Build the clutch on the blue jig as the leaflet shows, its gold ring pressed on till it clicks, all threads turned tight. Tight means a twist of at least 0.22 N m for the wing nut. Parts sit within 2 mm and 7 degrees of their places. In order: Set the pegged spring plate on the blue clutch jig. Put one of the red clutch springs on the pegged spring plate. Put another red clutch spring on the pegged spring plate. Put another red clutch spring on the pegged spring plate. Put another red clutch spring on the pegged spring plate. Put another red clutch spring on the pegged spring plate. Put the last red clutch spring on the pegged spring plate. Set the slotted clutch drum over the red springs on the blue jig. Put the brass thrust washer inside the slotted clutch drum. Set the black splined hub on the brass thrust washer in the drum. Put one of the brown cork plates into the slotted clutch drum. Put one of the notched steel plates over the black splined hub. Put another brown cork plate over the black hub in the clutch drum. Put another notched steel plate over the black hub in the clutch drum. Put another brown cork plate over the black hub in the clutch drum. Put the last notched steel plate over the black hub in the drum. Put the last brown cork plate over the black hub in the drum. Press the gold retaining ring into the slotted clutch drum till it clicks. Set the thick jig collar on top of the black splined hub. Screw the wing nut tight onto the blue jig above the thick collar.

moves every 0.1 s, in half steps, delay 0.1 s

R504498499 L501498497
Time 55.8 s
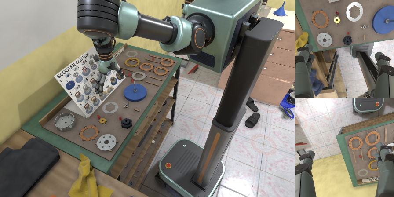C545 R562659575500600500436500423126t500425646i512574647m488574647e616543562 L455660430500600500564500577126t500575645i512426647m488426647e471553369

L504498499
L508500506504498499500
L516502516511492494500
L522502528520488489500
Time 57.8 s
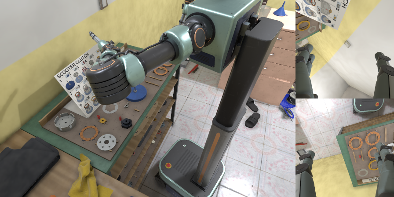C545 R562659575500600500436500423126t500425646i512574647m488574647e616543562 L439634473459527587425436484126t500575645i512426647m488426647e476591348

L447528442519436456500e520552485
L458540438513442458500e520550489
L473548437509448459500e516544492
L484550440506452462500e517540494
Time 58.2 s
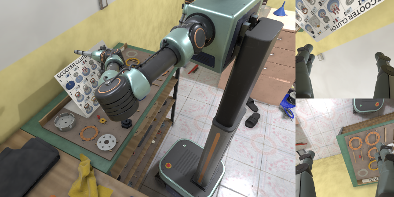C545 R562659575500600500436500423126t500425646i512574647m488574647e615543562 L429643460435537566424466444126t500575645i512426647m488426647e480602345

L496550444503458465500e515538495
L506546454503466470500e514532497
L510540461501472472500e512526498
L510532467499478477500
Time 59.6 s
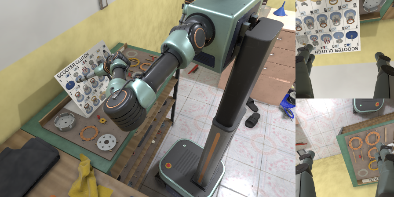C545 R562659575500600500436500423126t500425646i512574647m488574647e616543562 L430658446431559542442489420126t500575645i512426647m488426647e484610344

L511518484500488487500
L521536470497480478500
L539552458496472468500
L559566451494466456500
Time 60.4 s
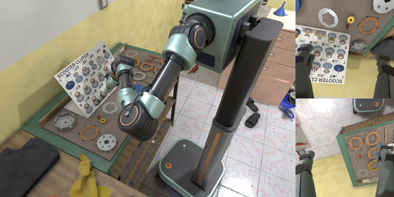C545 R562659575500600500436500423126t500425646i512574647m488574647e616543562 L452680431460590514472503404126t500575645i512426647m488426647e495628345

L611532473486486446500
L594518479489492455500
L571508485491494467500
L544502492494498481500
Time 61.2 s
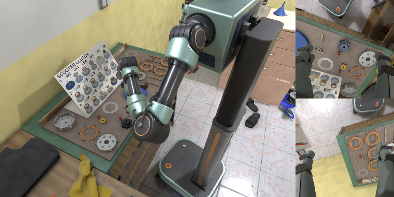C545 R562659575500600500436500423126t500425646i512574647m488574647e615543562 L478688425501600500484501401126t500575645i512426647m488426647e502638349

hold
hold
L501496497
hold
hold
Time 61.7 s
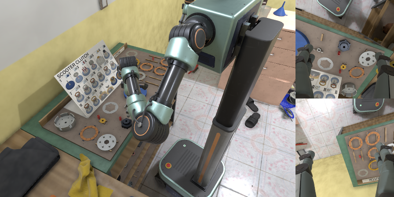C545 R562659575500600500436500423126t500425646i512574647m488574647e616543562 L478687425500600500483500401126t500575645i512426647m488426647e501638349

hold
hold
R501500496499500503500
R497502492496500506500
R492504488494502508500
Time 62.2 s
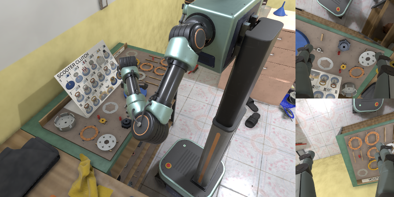C545 R562660574498600498436498423126t500425646i512574647m488574647e617544562 L478687424500600501483501401126t500575645i512426647m488426647e501638349

R486506484492504513500
R482508477489504516500
R476508472486504522500
R472508472485504526500
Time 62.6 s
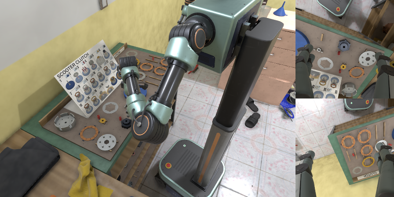C545 R557661570486599491435484425126t500425646i512574647m488574647e620547564 L478687425500600500483501401126t500575645i512426647m488426647e501638349

R466506469482508529500
R463502470481510532500
R460498473482512535500
R456492475484516539500
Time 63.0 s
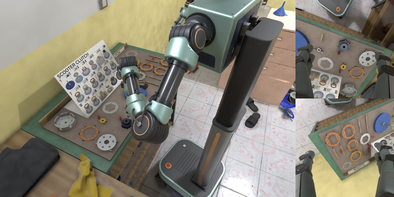C545 R548662563462590480437459434126t500425646i512574647m488574647e628555567 L478687425500600500483501401126t500575645i512426647m488426647e501638349

R456486481486518540500
R456482489486522540500
R457480497485526543500
R460478507487530542500
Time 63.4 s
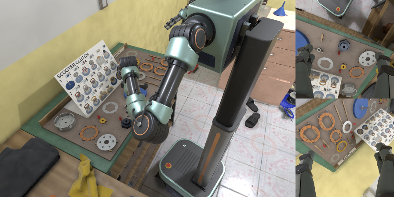C545 R537659561433572480444434450126t500425646i512574647m488574647e639568568 L478687425500600500483501401126t500575645i512426647m488426647e501638349

R466478518488536540500
R475480527489540537500
R486482534490542533500e547576484
R497488541491546528500e546578478
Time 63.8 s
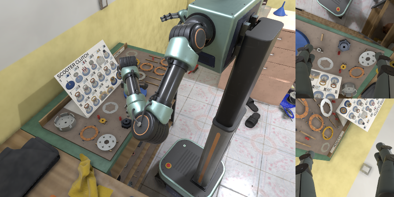C545 R530654568413549498454416471126t500425646i512574647m488574647e649584566 L478687425500600500483501401126t500575645i512426647m488426647e501638349

R509500547491550522500e544582473
R522510547491552518500e544586466
R532520544489552512500e539584460
R543532540485552505500e534584457
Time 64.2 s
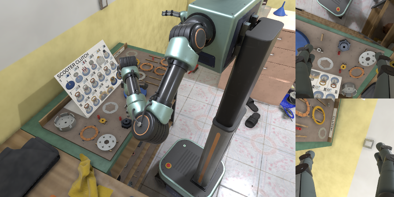C545 R534656579412538529459409495126t500425646i512574647m488574647e658602559 L478687425500600500483500401126t500575645i512426647m488426647e501638349

R551544534483552499500e530582450
R559554527478554492500
R566558522475554487500
R568560515472552484500
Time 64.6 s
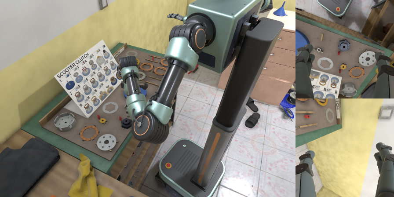C545 R547668586431548554459413526126t500425646i512574647m488574647e664619548 L478687424500600500484501401126t500575645i512426647m488426647e501638349

R567560505469550483500
R565560491466546482500
R559556476464538480500
R553552463463532479500
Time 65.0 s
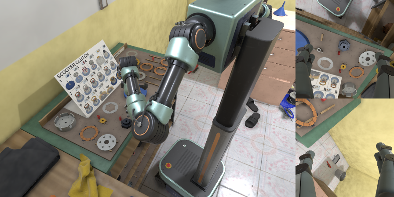C545 R561682585458570558463429560126t500425646i512574647m488574647e663630539 L478687424500600500483501401126t500575645i512426647m488426647e501638349

R549550452463528479500
R542544444463522479500
R536538437463516479500
R529528435465512482500
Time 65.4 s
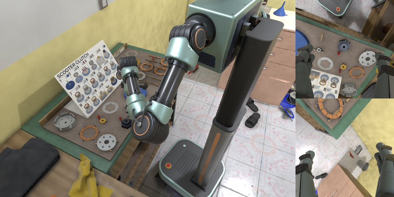C545 R570691574478587543466451580126t500425646i512574647m488574647e661638534 L478687424500600500483501401126t500575645i512426647m488426647e501638349

R527522434467510484500
R523518437470506485500
R518512441470502487500
R516506446475502487500
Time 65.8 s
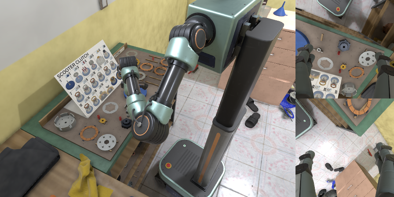C545 R576697558492598519466479592126t500425646i512574647m488574647e657646528 L478687424500600500483501401126t500575645i512426647m488426647e501638349

R513504451477500489500
R509502459480498492500
R508500468485500494500
R507498477490500495500
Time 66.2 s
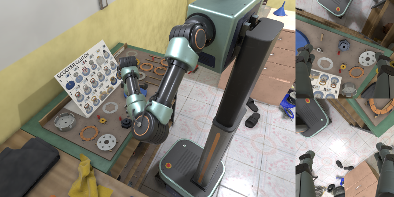C545 R578698549498600506465494594126t500425646i512574647m488574647e655649525 L478687424500600500483501401126t500575645i512426647m488426647e501638349

R505498484492498496500
R503500491
R503500497498500501500
hold
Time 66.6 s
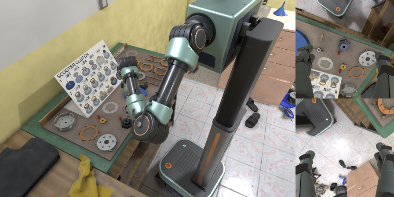C545 R578697546499600501465499594126t500425646i512574647m488574647e654650524 L478687424500600501483501401126t500575645i512426647m488426647e501638349

hold
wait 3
R501498497
hold
hold
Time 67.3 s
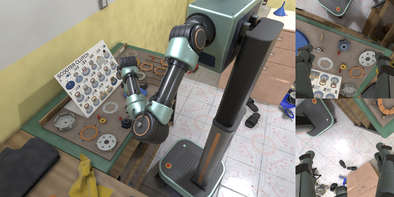C545 R578697546499600501465499594126t500425646i512574647m488574647e654650524 L478687424500600500483501401126t500575645i512426647m488426647e501638349

R491500484 L491500497
R478500467 L480500496t500496500i500504500m500504500
R474500460 L475502496t500488500i500512500m500512500
R478498467 L480502496503500501500t500488500i500512500m500512500
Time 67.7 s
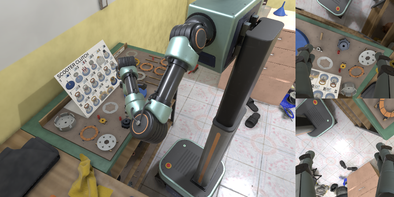C545 R576698543499600500465499594126t500425646i512574647m488574647e649657516 L476687424500600500483500401126t500574646i512427647m488427647e499636348

R489498480 L489500497t500490500i500511500m500511500
R498500494499500498500 Lt500493500i500511500m500511500
Lt500494500i500511500m500511500
Lt500495500i500504500m500504500
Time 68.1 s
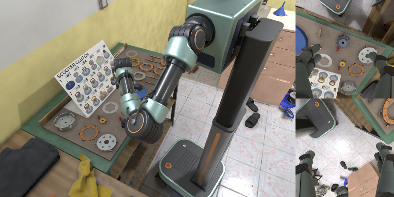C545 R573698538500600501465500594126t500425646i512574647m488574647e641663504 L473688424500600501484501401098t500559646i512444647m488444647e497633347

Lt500494500i500504500m500504500
Lt500498500i500501500m500501500
Lt500491501i500511500m500511500
Lt500498500i500502500m500502500 B497499498
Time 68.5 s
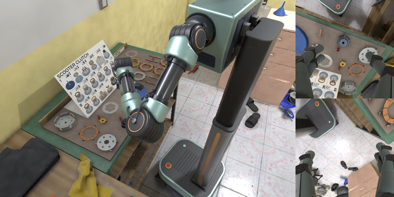C545 R573698539500600500465500594126t500425646i512574647m488574647e641663504 L473688424500600501483501401089t500554646i512448647m488448647e497633347

Lt500498500i500502500m500502500 B488495492
Lt500500499i500497500m500497500 B473489482
B460485473
B453482469
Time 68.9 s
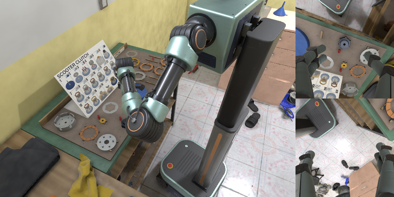C545 R582698537501600500468500595126t500425646i512574647m488574647e655663498 L478689426501600501480501402082t500551646i512452647m488452647e502632348

B455483470
B464486476
B478492485
hold
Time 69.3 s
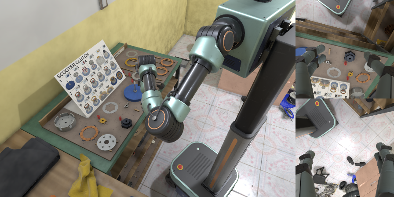C545 R613698529499600501476499597126t500425646i512574647m488574647e675663487 L500687427499600502472501404082t500550646i512451647m488451647e513633349

hold
hold
hold
hold
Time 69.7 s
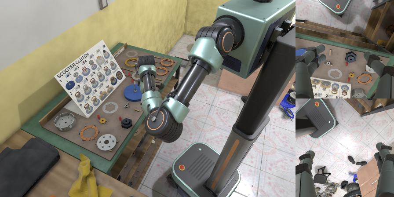C545 R609698530501600500476500597126t500425646i512574647m488574647e674663487 L496688428501600501472501404082t500550646i512451647m488451647e512633349

hold
hold
hold
R496500502
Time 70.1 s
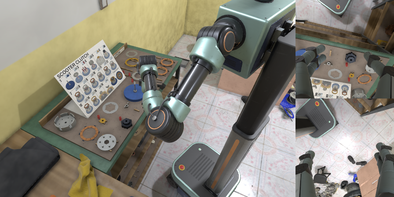C545 R612698529500600501476499597126t500425646i512574647m488574647e674663487 L499688427500600501472501404082t500550646i512451647m488451647e512633349

L498500501
L496502497
L484512490500496500500
L465524483500492500500
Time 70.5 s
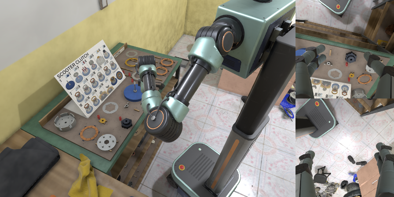C545 R611698529500600500476500597126t500425646i512574647m488574647e674663487 L497688428500600501472501404082t500550646i512451647m488451647e512632349

L449536476500490500500
L437544470500490500500
L430546465500488500500
L425546458500486500500
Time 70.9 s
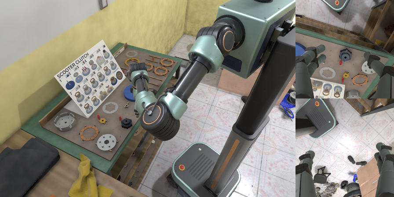C545 R611698529500600500476500597126t500425646i512574647m488574647e674663487 L485697422501600501479501402082t500550646i512451647m488451647e508625347

L422548453501484502500
L423546450501484502500
L421546447498484501500
L421546447498484501500
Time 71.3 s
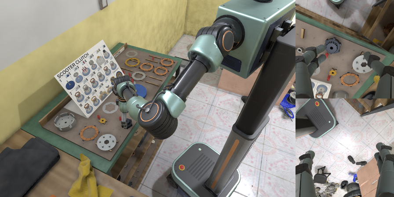C545 R611698529500600500476500597126t500425646i512574647m488574647e674663487 L467708412501600501491501400082t500550646i512451647m488451647e507626348

L428542450501486502500
L432538450501486502500
L442530457498488501500
L454526464498492501500
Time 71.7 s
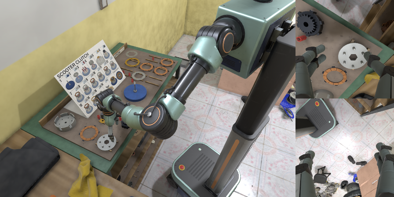C545 R611698529500600500476500597126t500425646i512574647m488574647e674663487 L451717401501600501502501400082t500550646i512451647m488451647e508633353

L466518474499494503500
L479510483499496503500
hold
hold
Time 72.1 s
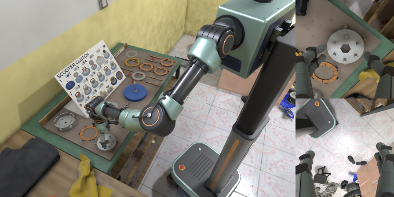C545 R611698529500600500476500597126t500425646i512574647m488574647e674663487 L444721396500600501506501400082t500550646i512451647m488451647e507636356

hold
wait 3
L503496501
hold
hold
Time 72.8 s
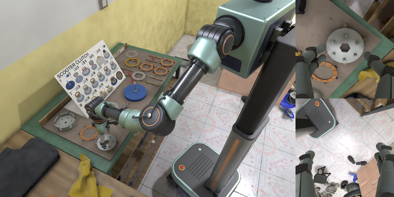C545 R611698529500600500476500597126t500425646i512574647m488574647e674663487 L444721396500600501506501400082t500550646i512451647m488451647e507636356

L503502501
L504506503
L502508504
L502510504
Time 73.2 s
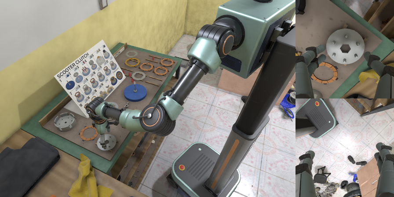C545 R611698529500600500476500597126t500425646i512574647m488574647e674663487 L444723396500600501506501400082t500550646i512451647m488451647e508638357

L502518504
L503526501
L503522501
L502508499
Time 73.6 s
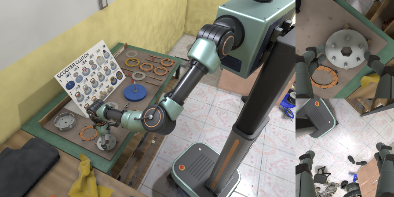C545 R611698529500600500476500597126t500425646i512574647m488574647e674663487 L444728397500600501506501400082t500550646i512451647m488451647e509642360

hold
hold
Lt500494500i500504500m500504500
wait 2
Lt500501500i500504500m500504500
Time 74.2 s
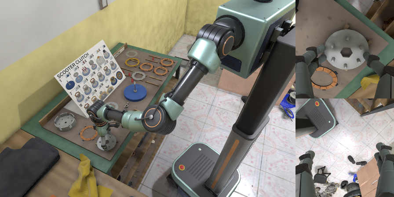C545 R611698529500600500476500597126t500425646i512574647m488574647e674663487 L444728397500600501506501400078t500548645i512453647m488453647e509642360

Li500504500m500504500
Li500505500m500505500
Li500505500m500505500
Li500505500m500505500
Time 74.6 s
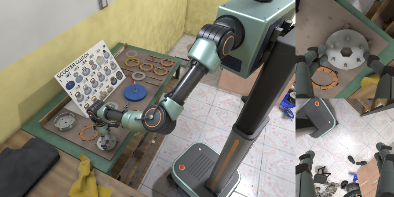C545 R611698529500600500476500597126t500425646i512574647m488574647e674663487 L444728397500600501506501400076t500549645i512456647m488456647e509642360

Li500505500m500505500
Li500500499m500500499
Lt500492500i500504500m500504500
Lt500485499i500508499m500508499
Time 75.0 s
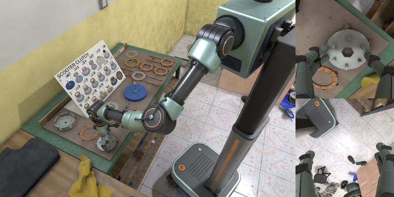C545 R611698529500600500476500597126t500425646i512574647m488574647e674663487 L444728397500600501506501400076t500550645i512457646m488458646e509642360

Lt500480499i500513499m500513499
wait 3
L502494499
L504486503
L508470516
L514456533
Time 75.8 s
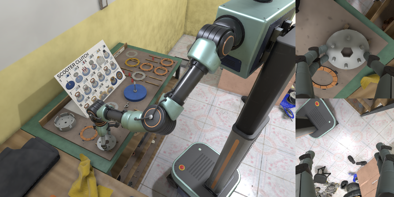C545 R611698529500600500476500597126t500425646i512574647m488574647e674663487 L444726397500600501506501400075t500549645i512457647m488457647e509640359

L520450550
L526454563
L528456577
L530458586
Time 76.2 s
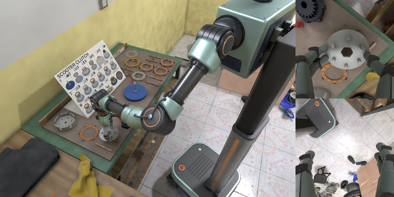C545 R611698529500600500476500597126t500425646i512574647m488574647e674663487 L448717409500600500506501400075t500549645i512457647m488457647e508641361

L533462593
L537466596
L537468596
L536470598
